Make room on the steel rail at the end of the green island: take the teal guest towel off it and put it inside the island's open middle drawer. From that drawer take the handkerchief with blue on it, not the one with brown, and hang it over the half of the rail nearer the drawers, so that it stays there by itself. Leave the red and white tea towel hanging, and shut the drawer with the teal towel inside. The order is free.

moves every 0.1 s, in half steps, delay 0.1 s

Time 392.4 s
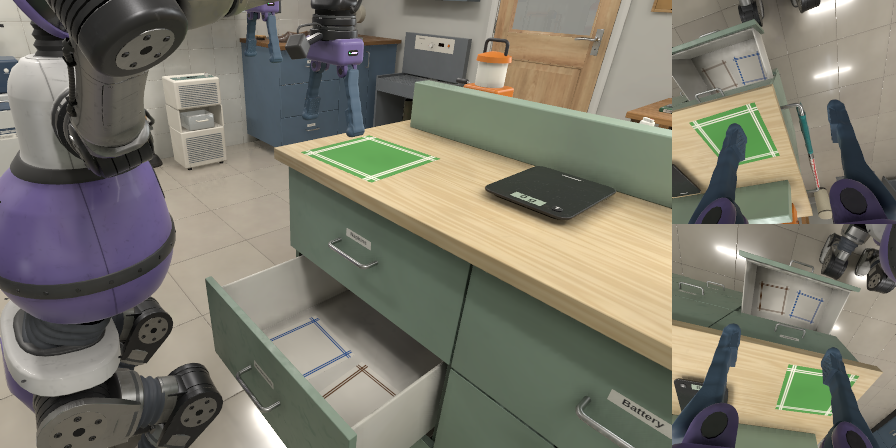C528 R505546422500600500438500578100e456502360 L464533517500600500437500578100e391494545

hold
R500494500 L500494500
R500480500e500482500 L500480500e500482500
R500464500e500464500 L500464500e500464500
R500458500e500456500 L500458500e500456500
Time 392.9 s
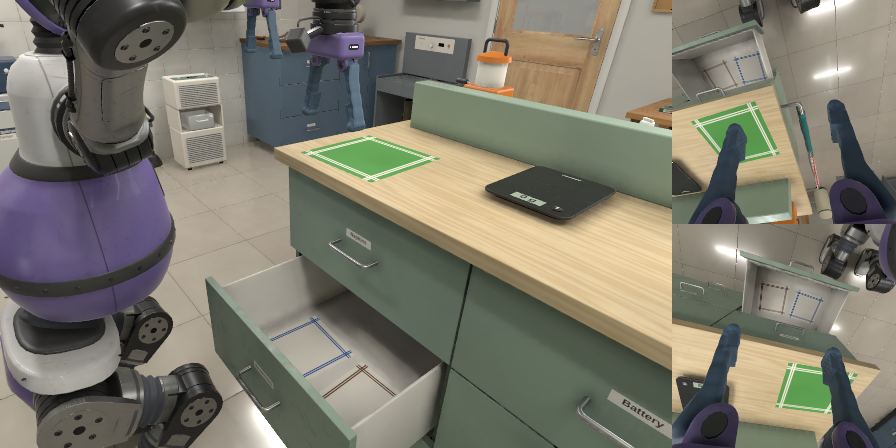C528 R505542422500600500438500578100e456501360 L464530517500600500437500578100e391493545

R500464500e500460498 L500464500e500460502
R500476500e500472498 L500476500e500470502
hold
hold
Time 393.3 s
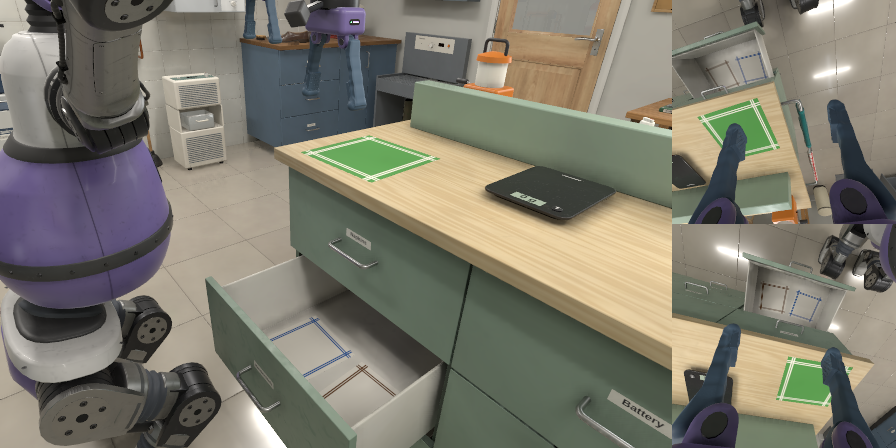C528 R505535422500600500438500578100e456492360 L464523517500600500437500578100e391484545

hold
hold
hold
L485506517502504496500
R500500500500500500489 L468512538502510494500
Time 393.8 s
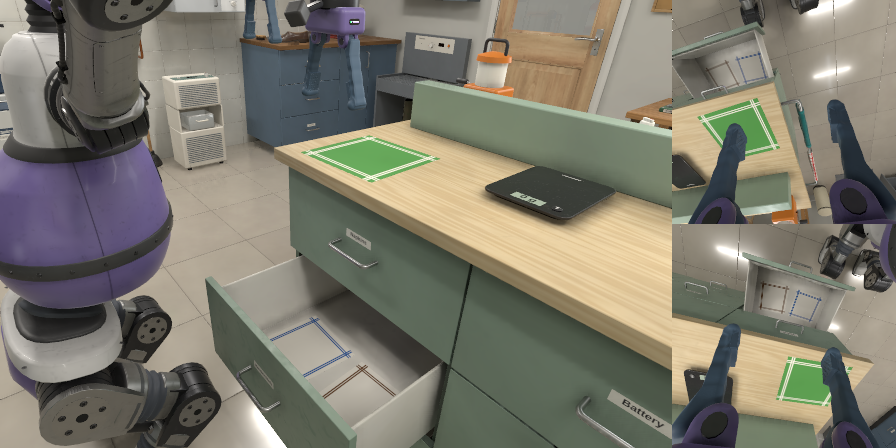C528 R505536422500600500438500578100e456492360 L464523517500600500437500578100e391484545

L450516557502514492500
R500498502500500500479 L440522567505516488500e423492576
R500500500 L436524568507518488500e413496575
R498500500500500500489 L436522570507518488500e416506571
